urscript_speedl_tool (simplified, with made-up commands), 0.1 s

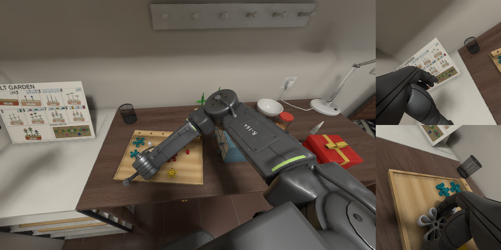R -191 572 282, 0 100 0, -54 0 84, 54, tips 13 6 105, 20 73 106, 6 73 106, -8 35 51, -18 34 46. L -457 241 180, 0 100 0, 36 0 -93, 81, tips 13 10 103, 18 -89 104, 3 -90 105, -11 -90 102, -24 -88 86. Base. Head -21 46. Camera 594, 0 72 70, 100 0 0

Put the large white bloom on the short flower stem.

right: speedl(in_tool([-0.011, -0.002, -0.070, 0.01, 0.00, 0.04]), a=5)
right: rq_move(132)
right: set_thumb([0.000, 0.000, 0.000])
right: set_index([0.000, 0.000, 0.000])
right: set_middle([0.000, 0.000, 0.000])
right: set_ring([0.000, 0.000, 0.000])
right: set_little([0.000, 0.000, 0.000])
left: speedl(in_tool([0.000, 0.000, 0.000, 0.00, 0.00, 0.00]), a=5)
left: rq_move(0)
left: set_thumb([0.000, 0.000, 0.000])
left: set_index([0.000, 0.000, 0.000])
left: set_middle([0.000, 0.000, 0.000])
left: set_ring([0.000, 0.000, 0.000])
left: set_little([0.000, 0.000, 0.000])
set_base([0.000, 0.000, 0.00])
set_head([0.00, 0.00])
